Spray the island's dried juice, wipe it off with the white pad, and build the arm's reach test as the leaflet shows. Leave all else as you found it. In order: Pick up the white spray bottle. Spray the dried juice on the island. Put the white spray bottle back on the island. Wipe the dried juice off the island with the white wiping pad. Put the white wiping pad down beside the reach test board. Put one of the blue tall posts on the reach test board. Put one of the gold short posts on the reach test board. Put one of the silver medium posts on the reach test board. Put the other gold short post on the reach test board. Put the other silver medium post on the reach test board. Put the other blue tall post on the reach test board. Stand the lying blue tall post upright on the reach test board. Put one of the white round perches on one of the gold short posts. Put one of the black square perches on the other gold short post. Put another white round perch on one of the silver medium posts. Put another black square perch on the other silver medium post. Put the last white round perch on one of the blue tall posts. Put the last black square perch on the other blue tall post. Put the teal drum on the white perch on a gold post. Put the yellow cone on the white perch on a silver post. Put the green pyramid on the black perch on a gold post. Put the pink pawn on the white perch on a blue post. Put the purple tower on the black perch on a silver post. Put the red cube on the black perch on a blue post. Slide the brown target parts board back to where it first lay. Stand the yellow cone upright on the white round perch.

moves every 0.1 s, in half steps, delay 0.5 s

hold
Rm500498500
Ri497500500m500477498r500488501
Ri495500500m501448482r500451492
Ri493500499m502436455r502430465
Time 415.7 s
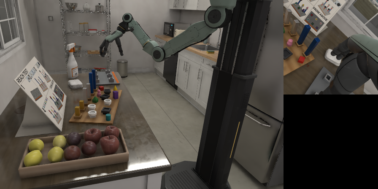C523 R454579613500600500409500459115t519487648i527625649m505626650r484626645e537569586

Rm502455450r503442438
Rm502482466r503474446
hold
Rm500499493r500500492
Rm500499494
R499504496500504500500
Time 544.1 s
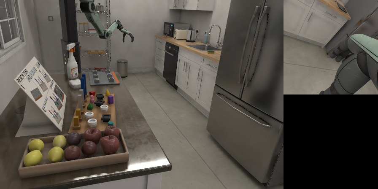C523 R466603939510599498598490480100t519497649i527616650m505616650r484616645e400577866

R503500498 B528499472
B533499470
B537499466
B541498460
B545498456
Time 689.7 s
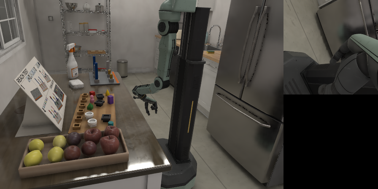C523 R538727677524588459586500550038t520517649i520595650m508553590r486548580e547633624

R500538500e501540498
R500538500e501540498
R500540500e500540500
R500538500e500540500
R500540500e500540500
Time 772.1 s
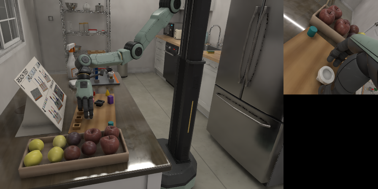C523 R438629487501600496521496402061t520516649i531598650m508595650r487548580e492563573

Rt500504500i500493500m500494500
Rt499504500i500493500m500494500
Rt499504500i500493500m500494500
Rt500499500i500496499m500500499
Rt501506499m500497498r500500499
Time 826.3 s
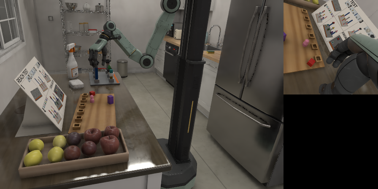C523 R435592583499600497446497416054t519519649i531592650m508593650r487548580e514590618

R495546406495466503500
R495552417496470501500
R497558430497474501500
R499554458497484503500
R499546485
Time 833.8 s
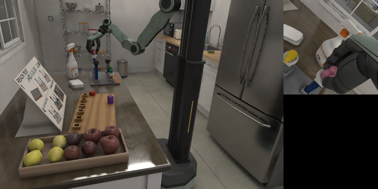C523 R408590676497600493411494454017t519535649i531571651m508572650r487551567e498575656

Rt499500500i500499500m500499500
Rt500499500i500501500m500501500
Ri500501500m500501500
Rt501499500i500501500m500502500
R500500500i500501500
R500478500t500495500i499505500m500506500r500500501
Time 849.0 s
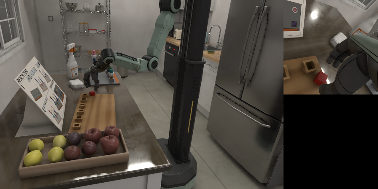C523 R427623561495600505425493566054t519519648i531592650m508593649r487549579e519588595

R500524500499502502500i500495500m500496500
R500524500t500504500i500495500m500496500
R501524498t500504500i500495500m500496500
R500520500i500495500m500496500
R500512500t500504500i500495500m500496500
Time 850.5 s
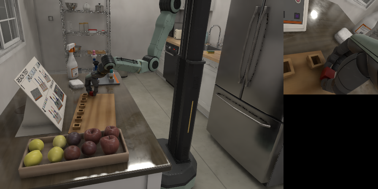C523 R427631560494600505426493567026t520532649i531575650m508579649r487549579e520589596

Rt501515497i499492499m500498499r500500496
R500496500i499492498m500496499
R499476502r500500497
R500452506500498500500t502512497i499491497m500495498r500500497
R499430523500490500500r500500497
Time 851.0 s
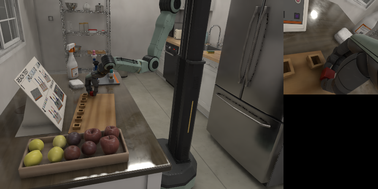C523 R427631560494600505426493567023t519532649i531573650m508576649r487549579e520589596

R500414540500482500500r500501497
R500412552501476498500r500501497
R497414562501472498500
R497420568500468500500r500501497
R496426572502466501500
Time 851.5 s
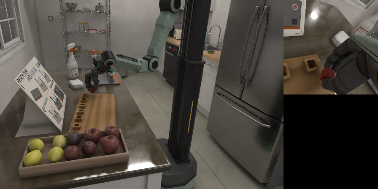C523 R427623562494600504425493566021t519533649i531572651m508576649r487549573e520589596

R495430574502466501500
R494436576500466500500t503512497r500501499
R494444578500466500500
R493450580502466501500
R491458579503464499500
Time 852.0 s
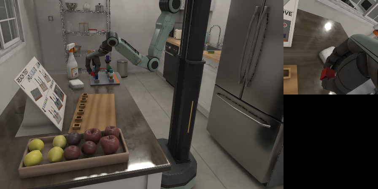C523 R427600578494600502410493544021t519533649i531572650m508576649r487550569e522591604

R492466577501464498500
R491476579500466500500
R489486579500466500500
R490504570500470500500
R490520558500476500500
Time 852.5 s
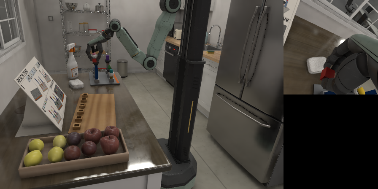C523 R425583600493600501401493511021t520533649i531572650m508576649r487551568e518591613

R495534534500486500500
R498538512
R499526502
R501508498500500500500m499497499
R500500500
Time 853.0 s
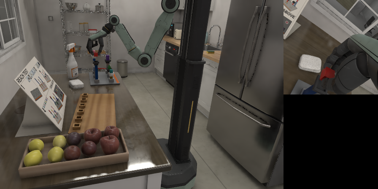C523 R423580620493600499403493479021t520533649i531572650m508576649r487551568e512589624

hold
hold
hold
R501500498500504500500
R500500500500510500500
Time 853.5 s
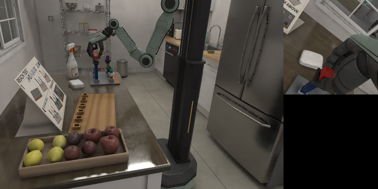C523 R422586623493600498404493475021t520533649i532572650m508576649r487551568e516590627

R499500502499516497500
R500498500499520497500
R500498500500518500500
R500500500500512500500i498491497
hold
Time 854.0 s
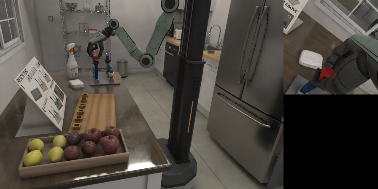C523 R422586623493600498403493477021t520533649i532572650m507575649r487551568e516590626

R500500500500502500500
hold
hold
R500506500499500497500
R499512502497500497500
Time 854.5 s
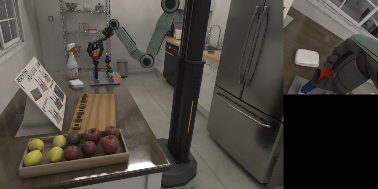C523 R422586623494600498401494491021t520533649i531572650m507575649r487551568e517591625

R499514502
R500514500
R500514500
R500514500
hold
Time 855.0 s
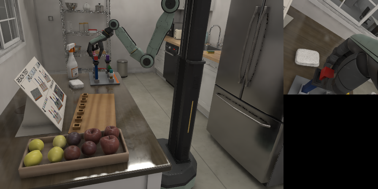C523 R422587623495600497400495492021t520533649i531572650m507575649r487551568e517591625

hold
Ri498490497m501498500
hold
R501500498t502509498i498493497
Rt501503499i499498499m499499499
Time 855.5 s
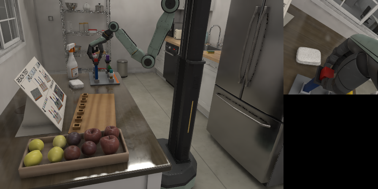C523 R422591624495600497400495492021t520533649i531572650m507575649r487551568e519591625

R500502500t500499500i500501500m499500499
hold
Ri500501500m500501500
Rt500499500i500501500m500502500
R500494500t500497500i500503500m500504500
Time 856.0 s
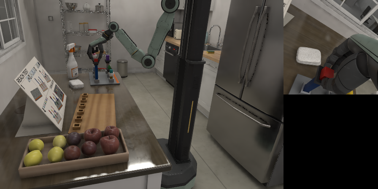C523 R422591624495600497400495492022t520533649i531572650m508576650r487551568e519591625

R500474500t500493500i500508500m500507501r500499503
R501454498t500491500i500513500m500510501r500498507
R500444487t500491500i500514500m500511501r500497508
R501444471t500490500i500512500m501511500r500499507
R502460442t500492500i500509500m501509500r500500505
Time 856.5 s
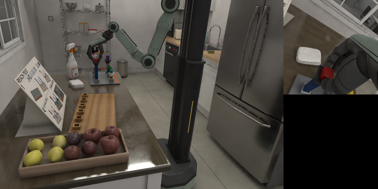C523 R422591624495600497400495492025t520531649i531574651m508578649r487551568e519591625

R500480414501498498500t500496500m500505500r500500503
R499502399
R498522396502498501500r500500501
R498538401501498503500
R496548406499498502500
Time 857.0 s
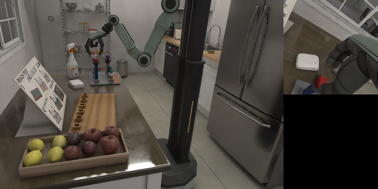C523 R422578619495600497400495492055t519518649i531592651m508593650r487549577e511589624

R495556410499498502500
R494564414499496502500
R491568417
R492574422499498502500
R492578428
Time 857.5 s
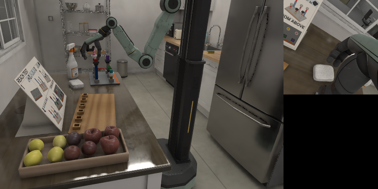C523 R422583591495600498401495490061t519516649i531596651m508596650r487549580e512589614

R492582434501498504500
R491582443
R492580453499498502500
R494568473
R497550491
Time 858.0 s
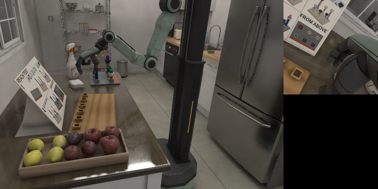C523 R419602568495600499401495488061t519516649i531596651m508596650r487549580e518590608

R500528500
hold
hold
hold
hold
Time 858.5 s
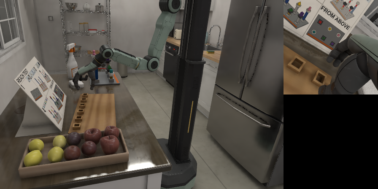C523 R417622555494600500401494486061t519516649i531596651m508596650r487549580e522591605

hold
R499500502
R497500501
hold
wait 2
R500508500t500504500i499496500m500496500
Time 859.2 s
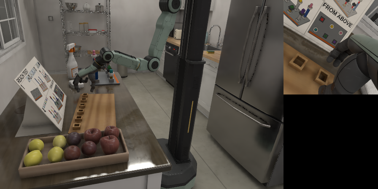C523 R417625555493600499401493487061t519516649i531596651m508596650r487549580e523591606

R500518500t500505500i499494500m500495500
R500524500t500505500m500495500
R499526497t500504500i500493500m500495500
R500524500t500504500i500493500m500494500
R500520500t500504500i500493500m500494500
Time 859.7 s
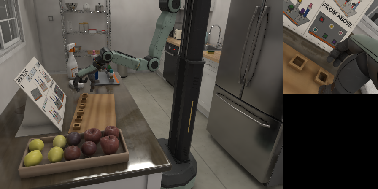C523 R417625555493600499401493487061t519516649i531596651m508596650r487549580e522591606

R500512500t500504500i500493500m500494500
Rt500505500i500493500m500494500
Rt500505500i500492500m500494500
R498506499499500502500t500506500i500498499m500494500
Rt500507500m500500499
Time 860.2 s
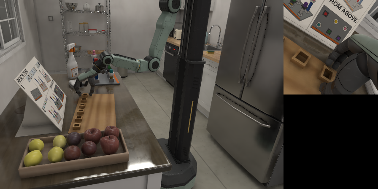C523 R417631555493600500401493487044t519523649i530585651m508587650r487549580e523592606

Rt501507500
R502506501500500500500t501508499
Rt500508500
Rt500507499
Rt501509498i499495499m500497499r500500499
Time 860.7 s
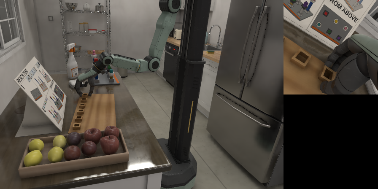C523 R417631555493600499401493487035t519525649i531579651m508579651r487549580e523592606

Rt502517495i499490498m500493498r500500496
Rt502524492i499487496m500489496
Rt502523493r500500496
Rt502523493i498487496r500500497
R501504503r500500497
R504504514499502502500r500501497
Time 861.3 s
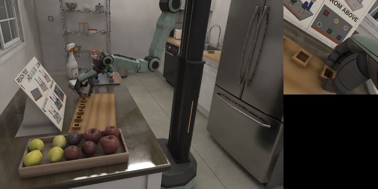C523 R417632555493600499401493487031t519531649i531581650m508582650r487549579e523592606

R508504528500504500500
R514504540500506500500r500501497
R518504548500508500500
R518504550502510501500r500501497
R518504550502510501500
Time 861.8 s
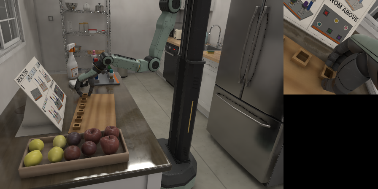C523 R417632555493600499401493487028t520532648i531580650m508580649r487549573e524592606

R518504548502508501500
R518504548500508500500
R519504550500508500500
R518504548502508501500
R514504540502508501500
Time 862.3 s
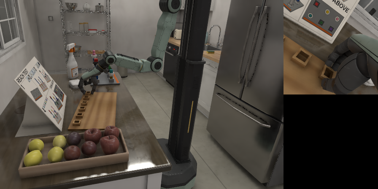C523 R420632565493600499400493493028t520533648i531580650m508580649r487550569e529594611

R512504529
R507504517
R504504508502502501500
hold
hold
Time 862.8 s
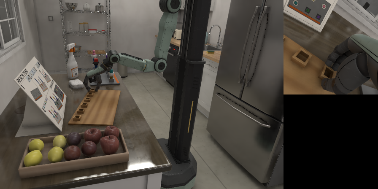C523 R425632578493600499400493501028t520533648i531580650m508580649r487551568e537595616

R501506504t501517496i499490498m499492498r500501499
R501506504500500500500t500506499i500497499m500497499r500501500
Rt500499500i500501500m500501500r500499500
Rr500499501
Rt500499500m500501500
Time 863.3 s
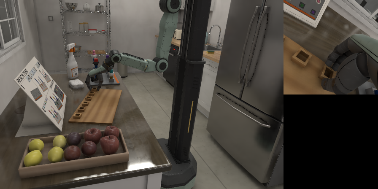C523 R427632581493600500400493503028t520533648i531580650m508580649r487551568e539595617

R502502501t499499500i500501500
R502486501t499496500i500503500m500503500
R500466500t498492500i499507500m500507500r500499503
R500454500t499490500i499510500m500511500r500499506
R500456500t500489500i500511500m500511500r500499507
R500474500t500491500r500499507
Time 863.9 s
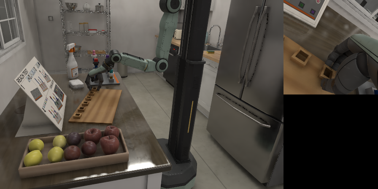C523 R427632582493600500400493503031t521532648i531582650m508582650r487551568e539595617

Rr500499505
hold
hold
Ri500501500r500500501
Rt500497501i499505501m499495498
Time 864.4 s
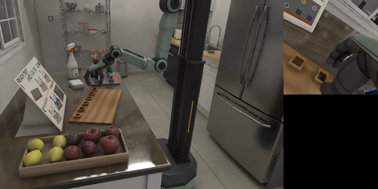C523 R427623582492600500400492503053t519521648i530593650m508593650r487549574e537595616

Rt500489502i496514502m498479487
Rt501482501i493520500m498463466
Rt501480499i492517498m500464451
Rt500483497i493514496m500482460
Ri497509498m501494477
Ri498505499m501499490
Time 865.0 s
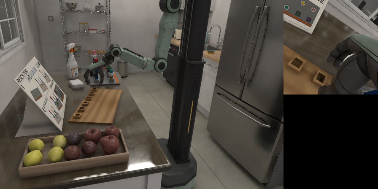C523 R427622582493600500400493503064t519513649i530600651m508593648r487548580e537595616

Rm501499496
hold
hold
hold
hold
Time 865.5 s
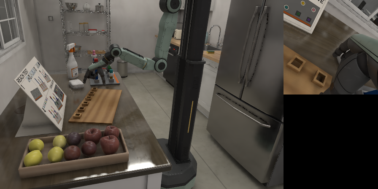C523 R427622582493600500400493503082t520488647i521625648m507553592r487548580e537595616

R500476500t500509502i500496501
R499448504500502500500t500512501i500493501
R498424512497506501500t500514501i500491500
R498408520493510502500t500512500i500493499
R497402530490514505500t500511500
R493404542487520506500t500511500i500495499
R492414552486526506500t500511500i500493500
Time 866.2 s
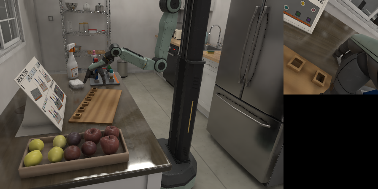C523 R427620582493600500400493503079t519489648i520622649m508552590r487548580e536595616

R492424558483528507500t500509500i500490500
R492438563482528509500t500503500i500489500
R492448565482530509500t500502500i500495500
R492458565482530509500i500495500
R491468567482530509500t500502500m500500499
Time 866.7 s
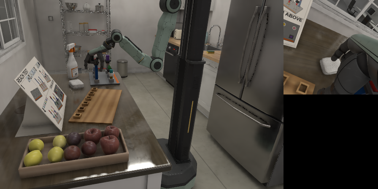C523 R426596588488599493402489515052t520510649i520608650m508552590r487548580e529594614

R493476567482530509500t500509499i500489499m500500497r500500497
R493480569482530509500t500499500i499500500m499500500r500500501
R492488569482530509500t500498500i500502500m500500501r500500501
R492496571482528509500
R491504573484528510500t500499500i500501500
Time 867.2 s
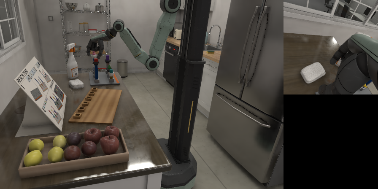C523 R423579605476595481411486544038t520517649i520596650m508552590r487548580e524593617

R491510575484530510500
R490522577482530511500
R492534577482530511500
R493552573485528508500
R492566565487524506500
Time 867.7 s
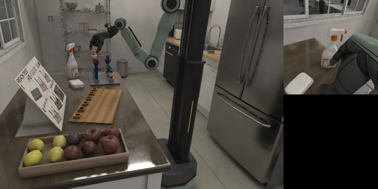C523 R421574624461588473428490569035t520519649i520594650m508552589r487548580e524593621

R496566539494516506500
R500552515
R501528503500502500500
R500510500
hold
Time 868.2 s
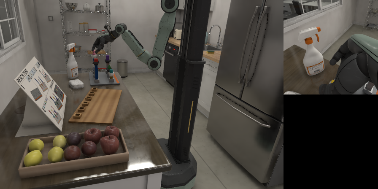C523 R418581646446579471451498587036t520518649i520594650m508553589r487548580e532594624

hold
R500504500499498504500t500502500i500499500
R502506501498494508500t500505500i500495500
R503512499494492511500
R503516499494488513500t500503500i500497500
